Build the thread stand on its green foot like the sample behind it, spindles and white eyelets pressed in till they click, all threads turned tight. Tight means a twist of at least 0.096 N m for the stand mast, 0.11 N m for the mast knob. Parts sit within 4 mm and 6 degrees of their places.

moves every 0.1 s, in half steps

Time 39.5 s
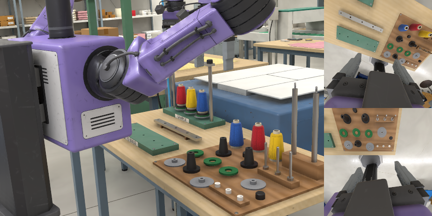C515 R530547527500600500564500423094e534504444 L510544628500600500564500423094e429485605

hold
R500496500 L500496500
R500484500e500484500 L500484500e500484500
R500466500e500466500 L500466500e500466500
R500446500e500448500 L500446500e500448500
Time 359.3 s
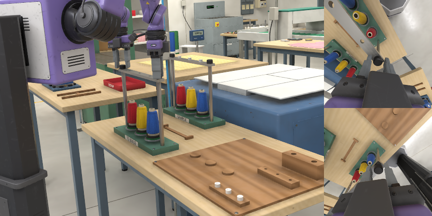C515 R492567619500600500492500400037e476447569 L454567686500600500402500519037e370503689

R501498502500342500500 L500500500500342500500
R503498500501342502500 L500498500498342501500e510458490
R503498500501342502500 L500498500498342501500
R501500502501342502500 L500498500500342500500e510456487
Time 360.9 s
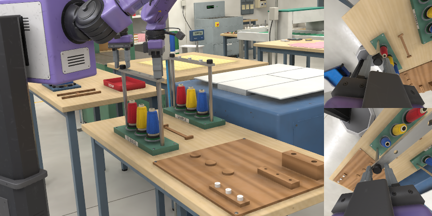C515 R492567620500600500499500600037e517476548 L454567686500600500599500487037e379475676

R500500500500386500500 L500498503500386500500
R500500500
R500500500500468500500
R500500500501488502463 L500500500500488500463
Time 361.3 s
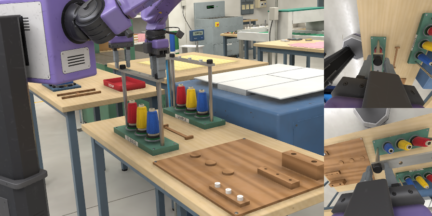C515 R492567619500600500452500588037e519480547 L454567687500600500594500535037e382471672

hold
R500500500500500500500
L500500500
R498500501500508500500 L500500500500508500500
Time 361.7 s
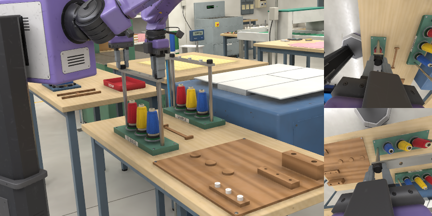C515 R492567619500600500451500587025e519480547 L454567687500600500593500537024e382471671

R498500501501546502500e496492501 L500500500500546500500e487516519
R498500501501590502500 L500500500500590500500
R498500501500628500500 L500500500500626500500
R497500503500648500500e473454514 L500500500500646500500e472546541
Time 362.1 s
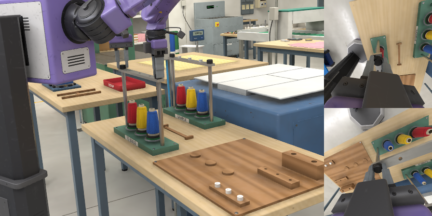C515 R492567619500600500481500598025e518478548 L454567687500600500600500505024e380474674

R497500503500656500500 L500500500500654500500
R497500503500658500500 L500500500500656500500
R498500504502660499500e456442523 L500500500499658498500e475552536
R497500505502660499500 L500500500498658501500
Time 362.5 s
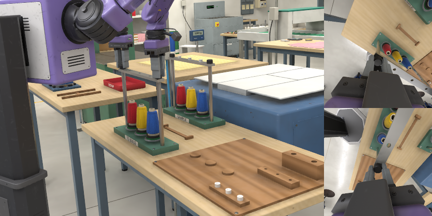C515 R492567619500600499555500583025e512470550 L454567687500600500575500433024e376480680

R498500507502662499500 L500500500498658501500e480556532
R498500507502662499500 L500500500498658501500
R499500506502662499500e434440536 L500500500500658500500
R501500507502662499500 L500500500499658498500
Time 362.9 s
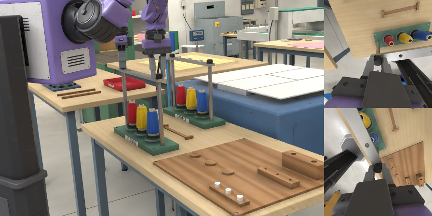C515 R492567618500600499598500517025e504460554 L454567686500600500504500400024e373488684

R501500507502660499500 L500500500499660498500e485550520
R502500509502660499500 L500500500498660501500
R503502507500660497500 L500500500498658501500e490550516
R503502507500662497500e416460545 L498500501500658500500
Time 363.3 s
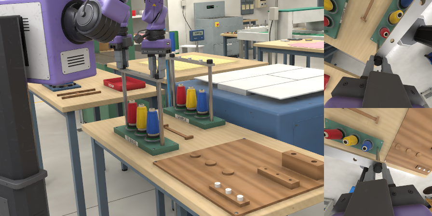C515 R491567619499600499581500441025e493453560 L454567686500600500431500428024e372495687

R505502506500662497500e416464545 L498500501500658500500
R505502506500662497500e416472545 L498500501500658500500
R507502505500660497500e416476545 L500500500500658500500
R505502503499660496500e416482545 L500500500500658500500
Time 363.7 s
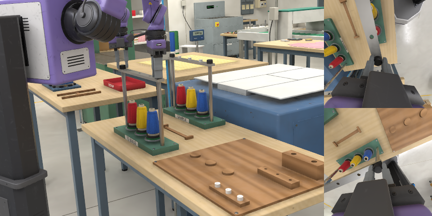C515 R491567619498600500513500401025e481448566 L453567686500600500400500499024e370502689

R507502502499660496500 L500500500500660500500
R507502502499662496500 L500500500500660500500e501544504
R504502502499662496500 L500500500500660500500
R503502500499662498500 L500500500500660500500e500546503
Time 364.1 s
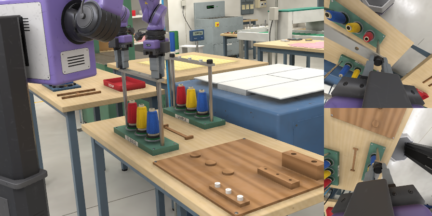C515 R491567619500600500438499421025e469447572 L453567686500600500429500570026e370508689

R501502502499664498500 L501500502500660500500
R501502502500664500500 L501500502500660500500e503544500
R503500500499664498500e431510538 L501502502500660500500
R503500500500654497500 L500502500500654500500
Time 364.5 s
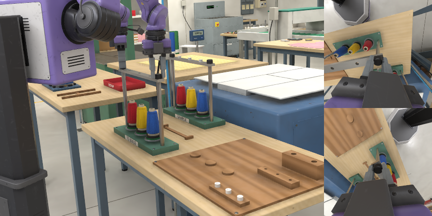C515 R492567619499600500400499491025e458448578 L454567687500600500501500600026e370514690

R501500502499616498500 L500502500500618500500
R501500502502572499500
R501500502500536500500
hold
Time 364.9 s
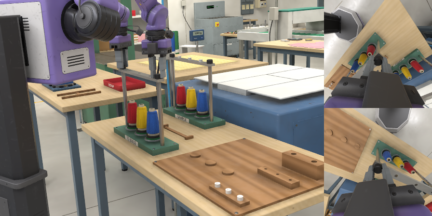C515 R492567620500600500408500539025e453449581 L453567687500600500547500588024e370517689

hold
hold
L500502500500504500500
hold
hold
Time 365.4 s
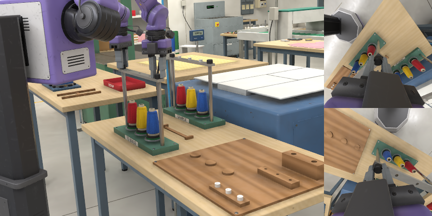C515 R492567620500600500409500541025e452449581 L454567687500600500549500587024e370517689

R500500500500502500516 L500502500500502500517
hold
L500500500
hold
R500496500 L499496498
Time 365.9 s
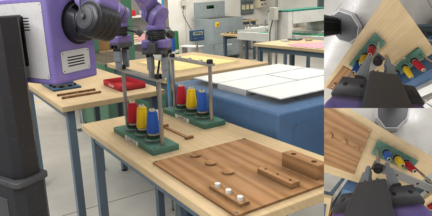C515 R492567620500600500409500541041e452449581 L454567687500600500550500587041e370517689

R500480500500496500500 L500480500500498500500e500496500
R502460499500490500500 L500464500500494500500
R506452492500476500500 L496456501500480500500
R511454486500462500500 L489460499500466500500
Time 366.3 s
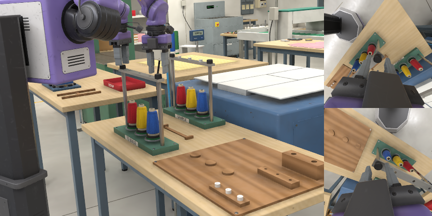C515 R492562619500600500407500536041e451447578 L453563687500600500546500589041e370516689

R523468474500452500500 L479466499500454500500
R531482465500446500500 L470468501500448500500
R542496453500446500500 L460470502500446500500
R547510444500444500500 L450468502500446500500e451472506
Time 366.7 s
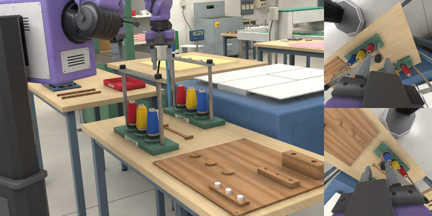C515 R497559614500600500401500510041e454445573 L449558687500600500522500598041e366511690

R554522430500444500500 L440470502500444500500
R556532420500444500500 L430470503500444500500
R562542411500444500500 L423470503500444500500
R562552405500444500489 L417470503498444501500
